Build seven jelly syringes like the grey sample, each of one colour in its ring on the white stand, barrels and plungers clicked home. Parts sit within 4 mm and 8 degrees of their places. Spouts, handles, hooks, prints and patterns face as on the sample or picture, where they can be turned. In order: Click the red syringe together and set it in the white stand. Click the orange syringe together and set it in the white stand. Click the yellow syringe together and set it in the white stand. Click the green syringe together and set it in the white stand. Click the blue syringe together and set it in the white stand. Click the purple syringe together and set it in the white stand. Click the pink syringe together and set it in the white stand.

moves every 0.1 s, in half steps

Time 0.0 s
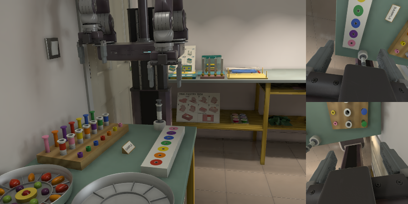C516 R429529534501600500403501523094e429414573 L504550488500600501403500523094e512434525

R500498502 L500498502
B500501503
B498504511
B496508523
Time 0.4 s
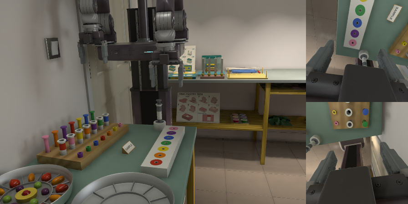C516 R431530533501600500402501522094e430414573 L507550489500600501402500521094e513434525

B494512536
B493515547
B491518556
B490521565
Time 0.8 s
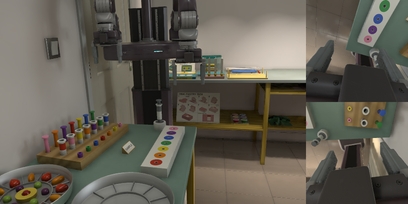C516 R450529529501600500400501507094e441414568 L530550496500600501400500507094e530434532

B489523571
B488524576
B487525579
B486526583
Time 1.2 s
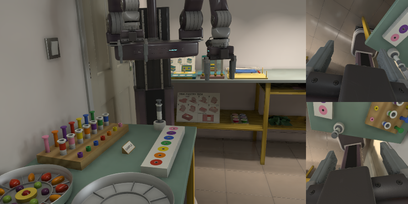C516 R478529527501600500401501485094e461414564 L564550512500600501401500485094e555434547

B486526582
B487525579
B488524574
B489522569
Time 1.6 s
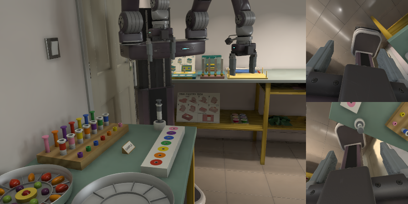C516 R507529533500600500407500463094e482414564 L595550538499600501407499463094e577434569

B490520561
B492517552
B494513542
B495510532
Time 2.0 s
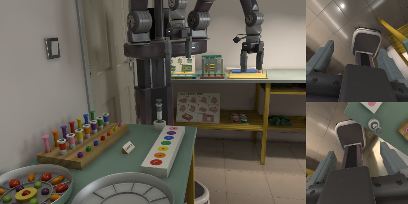C516 R525529539500600500413500450094e497414567 L610550557499600500413499450094e590434587

B497506520
hold
hold
R496500499
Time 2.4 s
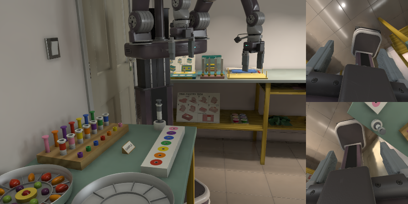C516 R527529540501600500414501448094e500414568 L612550559499600501414500448094e592434591

hold
hold
hold
hold
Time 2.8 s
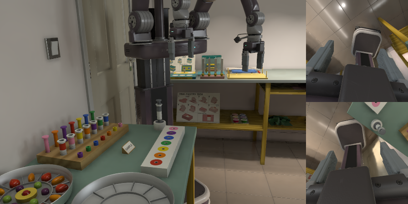C516 R527529540501600500414501448094e499414568 L612550560499600501414500448094e592434591

hold
R494500499500502500460
R479500496500506500460
R459504491500512500460
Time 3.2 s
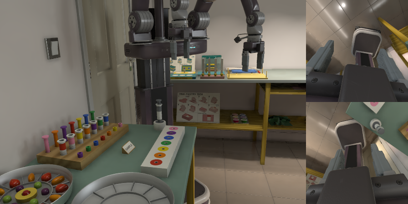C516 R524530539501600500413501451054e499414568 L612550559499600501414500448094e592434591

R435514484500522500478
R416524480498530498500
R407532475498536498500
R407536475496538501500
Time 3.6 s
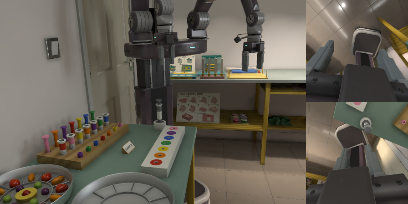C516 R507535534502600500404502471036e493415563 L612550559499600501414500448094e592434591

R406536473497538503500
R407536475496538501500
R405538476496540501500
R405538476495538503500
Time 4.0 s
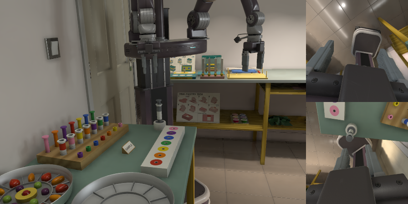C516 R489543528502600497400502499036e485420554 L612550559499600501414500448094e592434591

R406538473495538503500
R407538475495536503500
R406536473495534503500
R406538473494532501500
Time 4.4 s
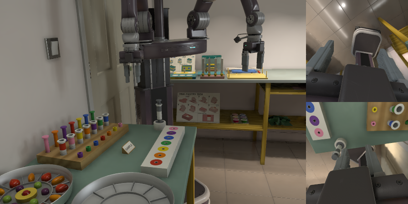C516 R470552522499600494403501524036e474426544 L612550559499600501414500448094e592434591

R404538474494530501500
R404538474495528503500
R403538476495526503500
R403538476493524504500
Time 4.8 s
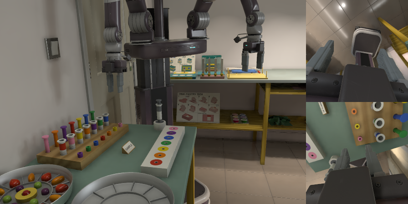C516 R451560516497600492409501542036e460435538 L612550559499600501414500448094e592434591

R402538474493522504500
R405538476493520506500
R405540476493518506500
R405540476493516506500
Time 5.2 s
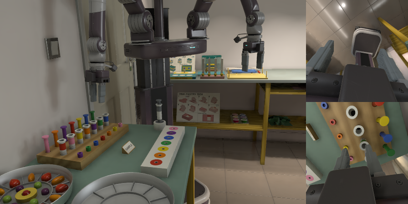C516 R434568511493599489415500553036e448444535 L612550559499600501414500448094e592434591

R405540476493516506500
R405540476493514506500
R413538478495512505500
R424534482495512505500
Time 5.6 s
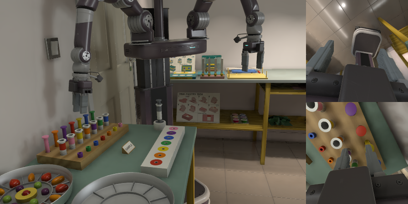C516 R414577505489598486422500562036e437455534 L612550559499600501414500448094e592434591

R446526487495508505500
R468518495497504503500
R485508499
hold
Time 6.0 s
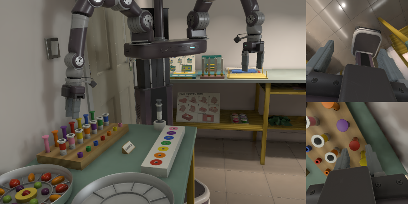C516 R408581503487598485424500565036e433461534 L612550559499600501414500448094e592434591

hold
hold
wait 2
R501496504
hold
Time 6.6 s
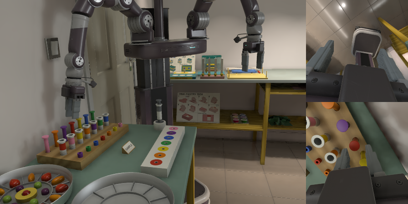C516 R408581503487598485424500564036e433461534 L612550559499600501414500448094e592434591

hold
hold
R498496492
R496494482498498500500
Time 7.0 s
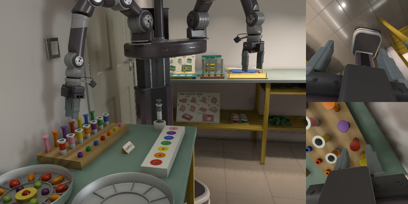C516 R407580502487598484423500564036e433461534 L612550559499600501414500448094e592434591

R497494486
R499496496
hold
hold
R500522502
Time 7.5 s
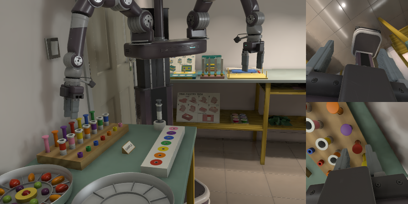C516 R407580500487598484423500564036e433461534 L612550559499600501414500448094e592434591

R502544500
R502538502
R500516502
hold
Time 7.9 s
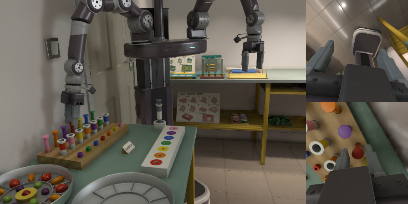C516 R407587500487598484423500564036e432468532 L612550559499600501414500448094e592434591

hold
hold
R500498502500500500481
hold
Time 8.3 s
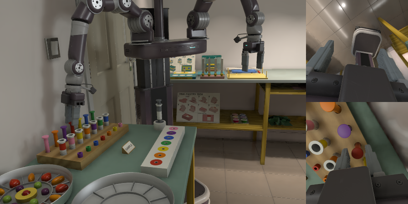C516 R407587500487598484423500564024e432468532 L612550559499600501414500448094e592434591

hold
hold
R500492502500500500492
R500466502
